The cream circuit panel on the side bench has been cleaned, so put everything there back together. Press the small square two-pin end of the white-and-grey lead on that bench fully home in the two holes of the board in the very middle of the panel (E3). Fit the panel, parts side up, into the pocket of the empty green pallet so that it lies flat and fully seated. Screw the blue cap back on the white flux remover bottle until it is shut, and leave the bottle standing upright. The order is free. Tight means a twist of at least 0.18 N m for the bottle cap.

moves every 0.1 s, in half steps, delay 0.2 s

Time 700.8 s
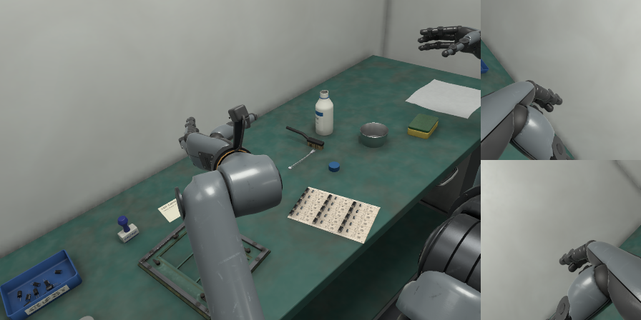C536 R617596487400506493493494600096t517487622i529606624m506607625r482607621e670651393 L479584396525512596596484477096t517513622i529394624m506393625r482393621e502629275

hold
R500504500 L500504500
R500514500e500514500 L500514500e500514500
R500526500e500530500 L500526500e497528501
R500538500e500540500 L500538500e500538500
R500548500e498542495 L500548500e505544498
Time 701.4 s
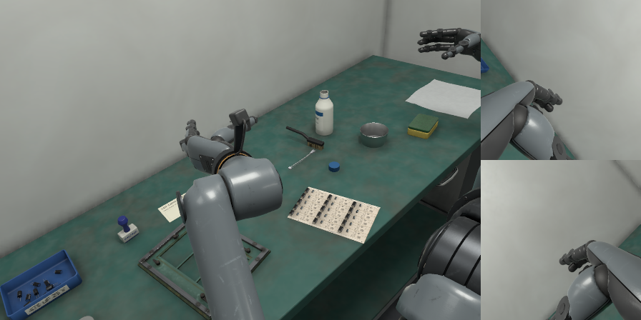C536 R617599487400506493493494600096t517487622i529606624m506607625r482607621e670654393 L479588396525512596596484477096t517513622i529394624m506393625r482393621e503632275

R500552500e498542495 L500552500e506546496
R500544500e499542497 L500544500e503542499
R500538500e500540500 L500538500e500540500
R500538500e500538500 L500538500e500538500
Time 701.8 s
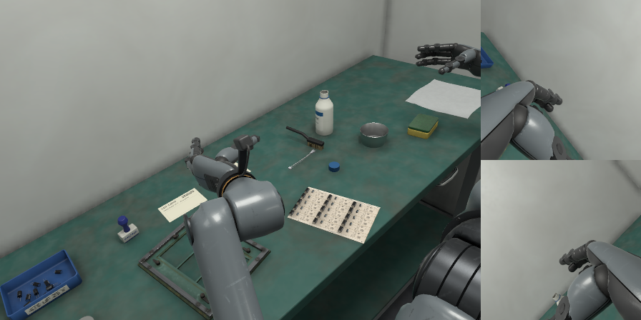C536 R617610487400506493493494600096t517487622i529606624m506607625r482607621e669663392 L479598396525512596596484477096t517513622i529394624m506393625r482393621e504642274

R500536500e502538501 L500536500e498538499
R500538500e500540500 L500538500e500538500
R500538500e500540500 L500540500e500540500
R500540500e500540500 L500540500e500540500
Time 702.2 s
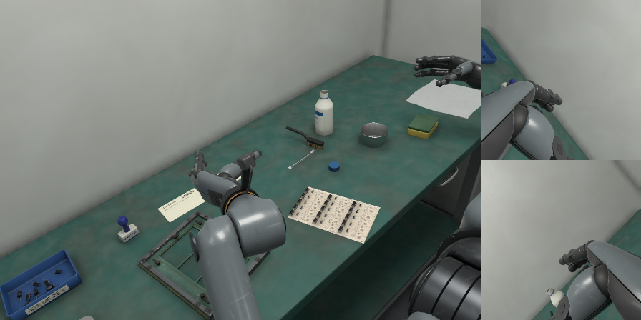C536 R617620487400506493493494600096t517487622i529606624m506607625r482607621e669672392 L479608396525512596596484477096t517513622i529394624m506393625r482393621e504651274

R500538500e502540501 L500538500e497538501
R500540500e500540500 L500538500e498540499
R501536498e502540501 L500536500e497540501
R501526498e504538506 L501526498e491536504
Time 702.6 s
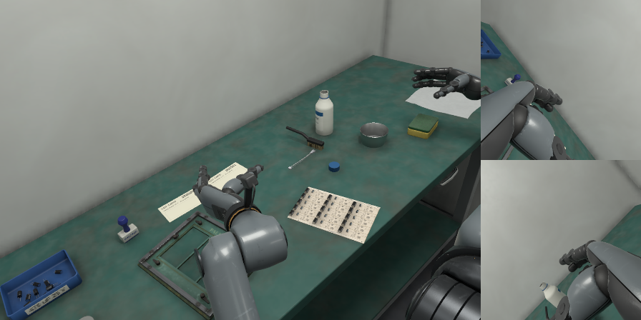C536 R617627487400506493493494600096t517487622i529606624m506607625r482607621e669681392 L479616396525512596596484477096t517513622i529394624m506393625r482393621e503660274

R500512500 L501512498
hold
L500500500
hold
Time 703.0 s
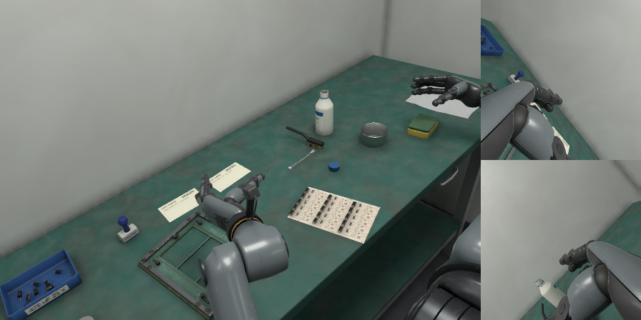C536 R617631487400506493493494600096t517487622i529606624m506607625r482607621e670686393 L479619396525512596596484477096t517513622i529394624m506393625r482393621e502664275

R500502500
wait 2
Rr501487501
Rr503461495
Rr505439469
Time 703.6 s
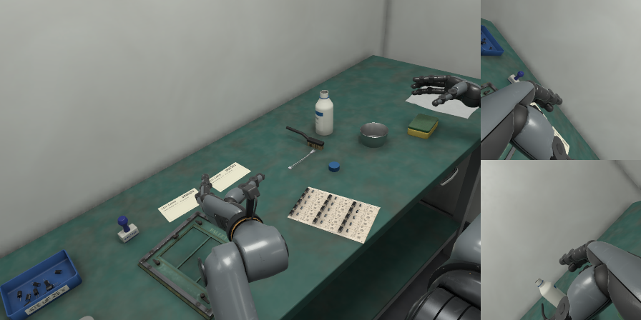C536 R617631487400506493493494600096t517487622i529606624m506607625r482607621e670686393 L479619396525512596596484477096t517513622i529394624m506393625r482393621e502664275

Rr504448452
Rr501473452
hold
Rr500500490
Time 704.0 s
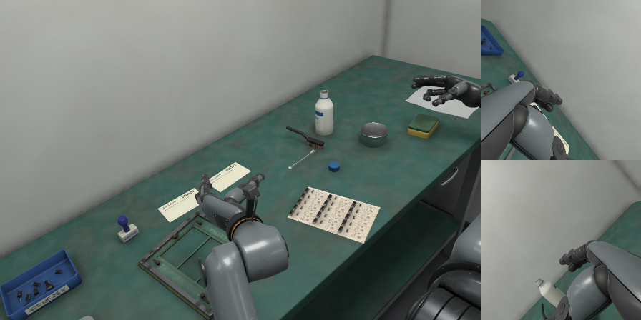C536 R617631487400506493493494600096t517487622i529606624m506607625r487542585e670686393 L479619396525512596596484477096t517513622i529394624m506393625r482393621e502664275

Rt500501500i500499500m500499500r500500497
R493502496504496497500t500506502i499494501m500493500
R481502493508492493500t500512502i499489501m500488500
R470504489514486489500t500514502i499486501m500488500
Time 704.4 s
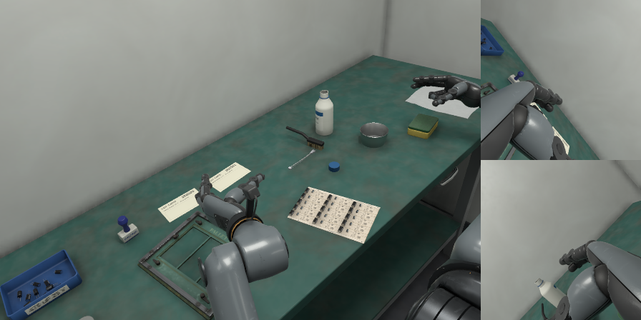C536 R617631487400507493493494600096t517487622i529605624m506606625r487540567e670686393 L479619396525512596596484477096t517513622i529394624m506393625r482393621e502664275

R458506486519482485500t500511500i499488500m500488500
R452506485521478481500t500509499i499489500m500488500
R451506482521478479500t500508499i500496500m500495500
R451506482523478480500t500505500i500496500m500495500
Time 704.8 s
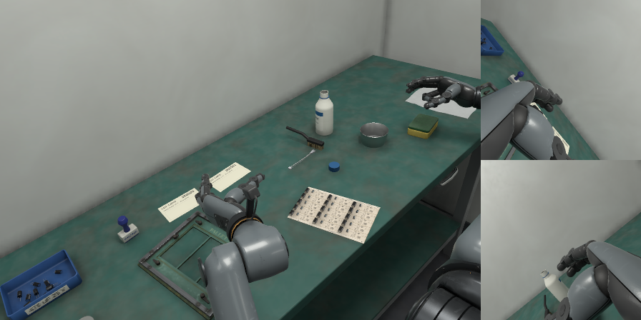C536 R608633483404520481478482596068t517504624i527588625m506589625r487540566e670684397 L479619396525512596596484477096t517513622i529394624m506393625r482393621e502664275

R449506481523476480500t500505500
R449506481522478482500t500501500i500499500m500499500
R449506481521478481500t500504500i500498500m500498500
R449506481521478479500t500499500i500499500m500499500
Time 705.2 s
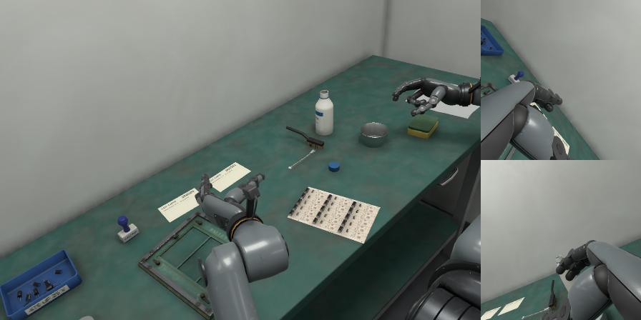C536 R598634479411536471460472587059t517510624i527584625m506585625r487540566e671681405 L479619396525512596596484477096t517513622i529394624m506393625r482393621e502664275

R449506481523478480500t500499500
R449506481523478480500i500501500
R449506481523478480500
R447506480522478482500
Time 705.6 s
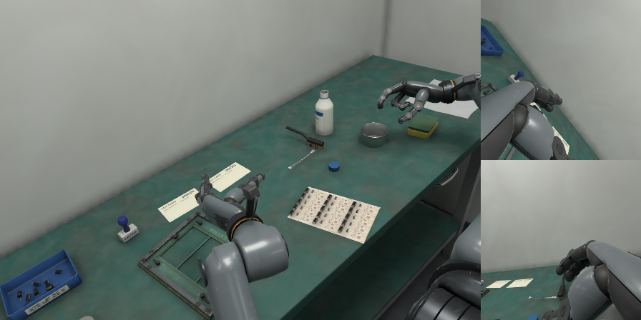C536 R587637475423554465442465574057t517510624i527583625m506584625r487540566e670677413 L479619396525512596596484477096t517513622i529394624m506393625r482393621e502664275

R448506479521478481500
R448508479521476479500
R448506479523478480500
R448506479522478482500
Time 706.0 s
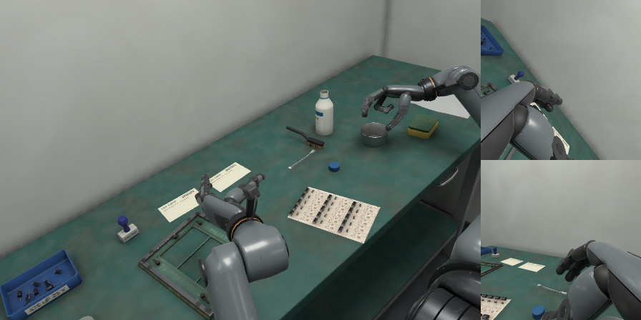C536 R574639470442573464423465553058t517509624i527584625m506584625r487540566e668671423 L479619396525512596596484477096t517513622i529394624m506393625r482393621e502664275

R448508479522478482500
R448508479522478482500
R448508479523478480500
R451510482523478480500
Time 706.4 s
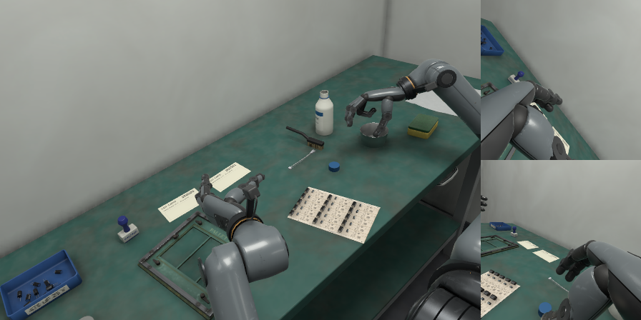C536 R565641466457584468412468535058t517509624i527584625m506584625r487540566e663664433 L479619396525512596596484477096t517513622i529394624m506393625r482393621e502664275

R455516487522478482500
R462522492522478482500
R466528496522478482500
R471534504522478482500
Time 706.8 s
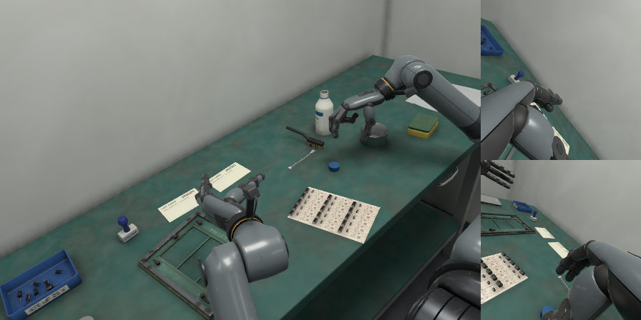C536 R555645462475594478404478514058t517509624i527584625m506584625r487540566e655657441 L479619396525512596596484477096t517513622i529394624m506393625r482393621e502664275

R476540508522478482500
R482540509520480483500
R487534509517482484500
R489526508514486489500
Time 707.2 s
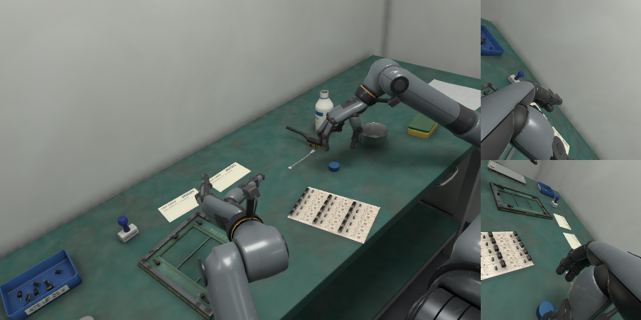C536 R549654464494600493400493493058t517509624i527584625m506584625r487540566e649652445 L479619396525512596596484477096t517513622i529394624m506393625r482393621e502664275

R491516504510492494500
R497508501
R500502500
hold
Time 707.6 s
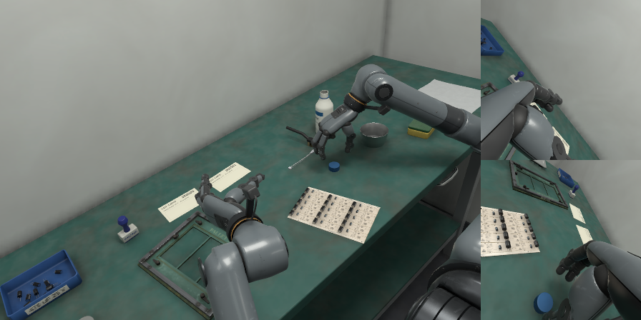C536 R547658466500600500401500486058t517509624i527584625m506584625r487540566e646651446 L479619396525512596596484477096t517513622i529394624m506393625r482393621e502664275

hold
R498520499t500504500i500496500m500496500
R498538499t500505500i500495500m500495500
R500542500t500505500m500495500
